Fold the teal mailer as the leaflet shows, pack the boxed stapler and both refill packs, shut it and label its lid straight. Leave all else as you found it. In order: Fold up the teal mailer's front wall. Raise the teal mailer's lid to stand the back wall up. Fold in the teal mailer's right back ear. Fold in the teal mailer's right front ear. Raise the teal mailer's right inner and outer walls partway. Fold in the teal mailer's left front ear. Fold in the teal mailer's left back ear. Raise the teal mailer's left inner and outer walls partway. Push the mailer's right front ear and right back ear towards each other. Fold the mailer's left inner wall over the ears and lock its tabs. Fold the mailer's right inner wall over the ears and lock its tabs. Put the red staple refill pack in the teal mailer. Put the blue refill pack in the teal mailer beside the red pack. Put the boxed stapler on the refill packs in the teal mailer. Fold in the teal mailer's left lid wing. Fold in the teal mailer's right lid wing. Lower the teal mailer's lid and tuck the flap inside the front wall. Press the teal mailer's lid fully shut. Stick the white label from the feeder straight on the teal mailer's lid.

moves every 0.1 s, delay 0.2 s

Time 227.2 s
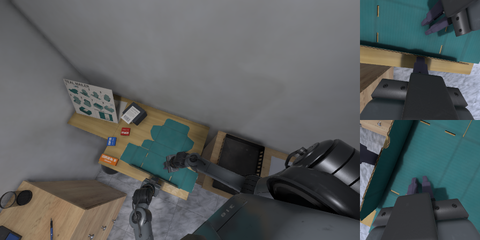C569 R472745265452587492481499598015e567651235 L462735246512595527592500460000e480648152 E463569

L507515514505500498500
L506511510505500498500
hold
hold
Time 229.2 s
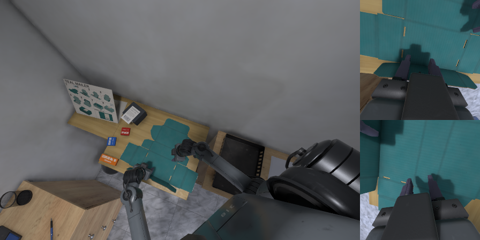C569 R488737281467594492506511599044e569650233 L447736263511597524592499460054e472652171 E463569

R533505539498520485510 L500515501
R533504540498520485500 L500511500
R531503537499519487500 L501507500
R518502522500511492500 L501506500
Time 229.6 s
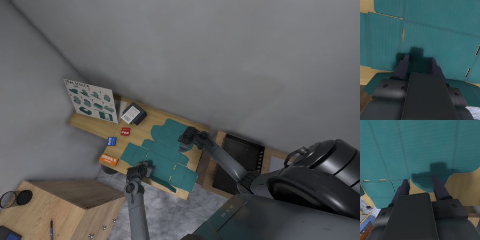C569 R501739296484598493534513593061e565652240 L447745265511597524592500460055e468652177 E463569

R506501507
hold
hold
hold
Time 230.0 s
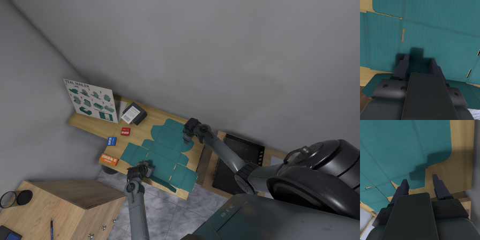C569 R511740308498600493555507583064e565652247 L447746265510597524592500460055e468652177 E463569

hold
hold
R501510498500501500500
R502520496500502500500 L502506500
R501517496
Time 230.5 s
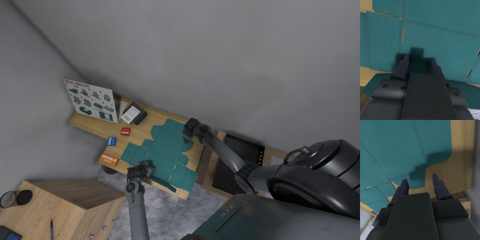C569 R511741308498600493555507583064e565652247 L447746265510597523592500460055e468652177 E463569

R499510498
R498505497
R498501494
R496501489
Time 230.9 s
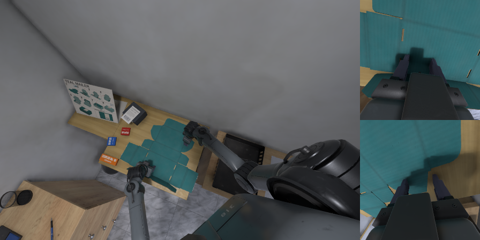C569 R511747307498600493556507582064e564652249 L447746265510597523592500460055e468652177 E463569

R495501488
R497501492
hold
hold
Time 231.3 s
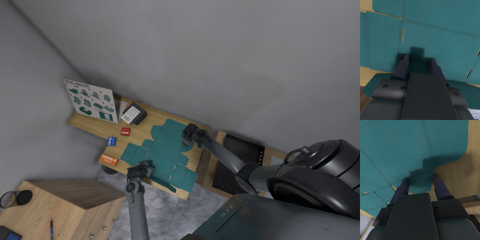C569 R510747304498600494557506582065e565652247 L447746265510597523592500460055e468652177 E463569

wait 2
R498501496e504500506
Re509500513
Re508500515
Re507499515
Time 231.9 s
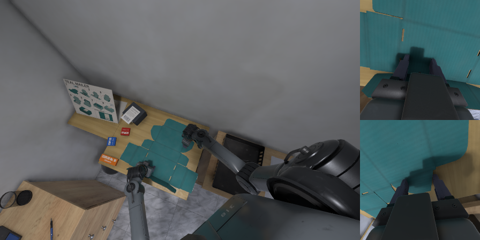C569 R510747304498600494557506582065e567652248 L447746265510597523592500460055e468652177 E463569

R498500496499499504500e508499510
R498497495499500511500e511499495
R497495494500501516500e513499482
R497495495502501518500
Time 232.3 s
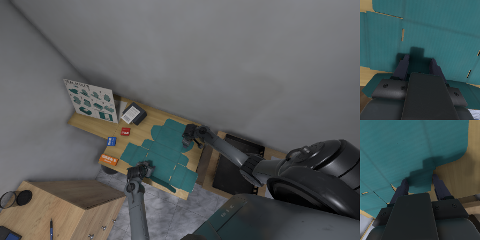C569 R510747304496600494556507582066e571651254 L447746265510597523592500460055e468652177 E463569

R496495496504502518500
R495495496507506517500
R494496497507510514500
R493496497504513509500
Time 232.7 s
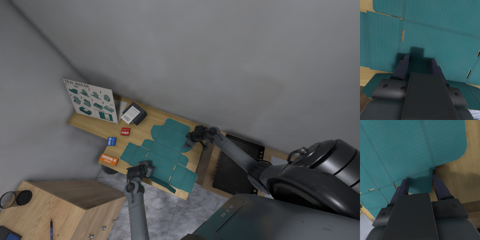C569 R510745303472596499556517581066e578651247 L447746265510597523592500460055e468652177 E463569

R492495499500515505500
R493493501496515501500
R495492502493512498500
R495491501489508494500
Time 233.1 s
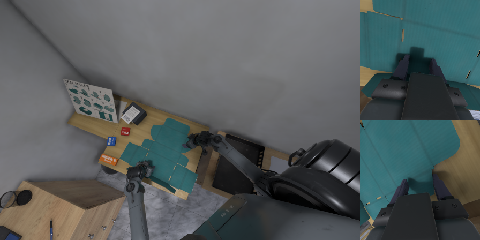C569 R508743303461591513569519570066e581649237 L447746265510597523592500460055e467652177 E463569

R496491499486503491500
R496490497486496490500
R497489494487491491500
R498487492491486494500
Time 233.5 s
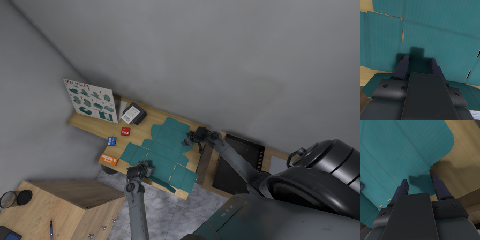C569 R508740304472596504579521557065e573651238 L447746265510597523592500460055e468652177 E463569

R498485490495483497500
R498481489498482500500
R497475486501484502500
R494469481504487504500
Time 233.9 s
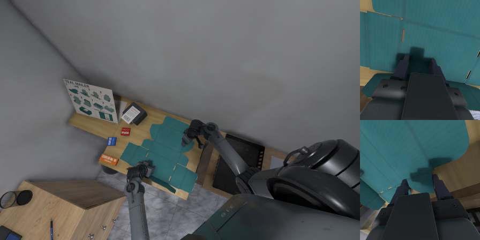C569 R507734301483598487570521568065e564652243 L447746266510597523592500461055e468652177 E463569

R491467477505489505495
R488468472507491507500
R487471468508492508487
R488475465507490510500
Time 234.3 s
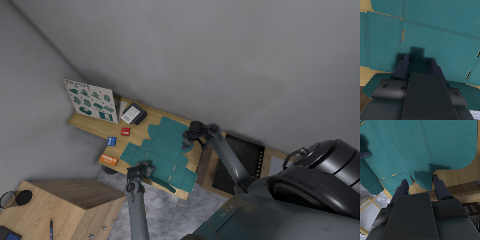C569 R506721294482598489554519582065e562651233 L447746266510597523592500461055e468652177 E463569

R486479466508490511481
R485485468509492509500
R487489468510494508493e567487530
R488494470510495509500e559484541
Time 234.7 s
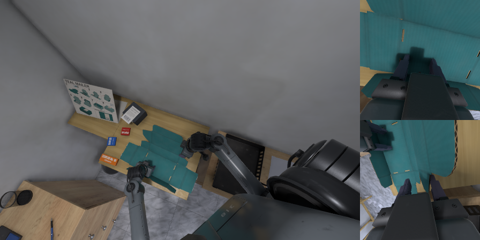C569 R499709281469595498541515590046e579647225 L447746266510597524592500461055e468652177 E463569

R493499472511495511494e546483543
R497505479512495512500e532486530
R499509485512495513493e519490512
R498511492511496513500e512492502
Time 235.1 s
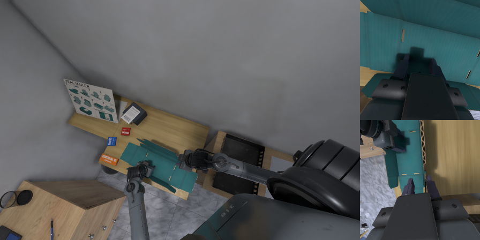C569 R494707269459591508533506594034e604641241 L447746266510597524592500460055e468652177 E463569

R498512496511498513495e507495498
R499511499511500513500e504497494
R500510501510502512500
R501507504508506509500
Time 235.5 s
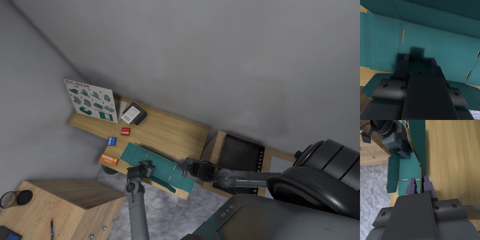C569 R493711264440577522527493596022e610638244 L447746266510597524592500460055e468652177 E463569

R502503505505510505500
R501501503502509503500
hold
R501500501500501500500
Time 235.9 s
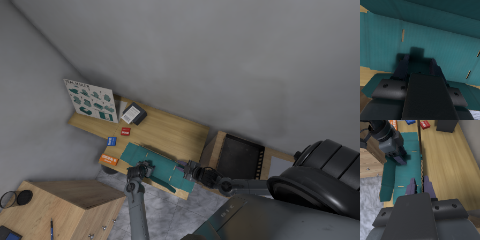C569 R493714266433565537537486592022e609638238 L447746266510597524592500460055e468652177 E463569

R501500501500500500478
hold
hold
hold
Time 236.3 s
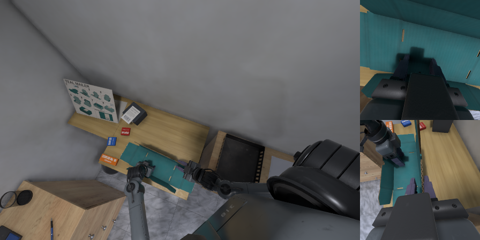C569 R493714266434564539540486590022e608638236 L447746266510597524592500460055e468652177 E463569

hold
hold
hold
hold
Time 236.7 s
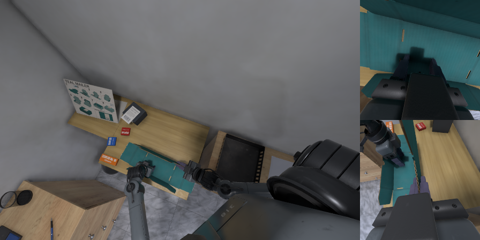C569 R493714266434563539540486590007e608638236 L447746266510597524592500460055e468652177 E463569

R495505487492500503500
R490509476486500506500
R489516474489500504500
R491521477496499501500
R493521483
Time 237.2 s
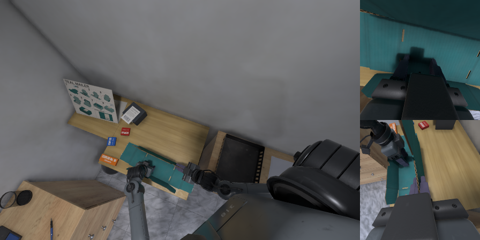C569 R491715262431564534541496591007e608638235 L447746266510597523592500460055e468652177 E463569

R496517489500500499500
R498513494
hold
hold
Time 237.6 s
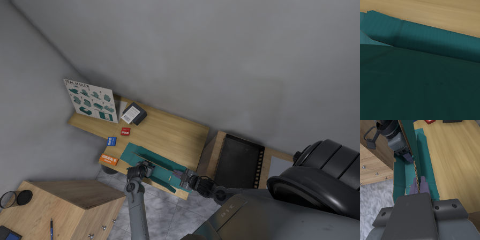C569 R488721254431564534542497591007e603640231 L447746266510597523592500460055e468652177 E463569

hold
hold
hold
hold
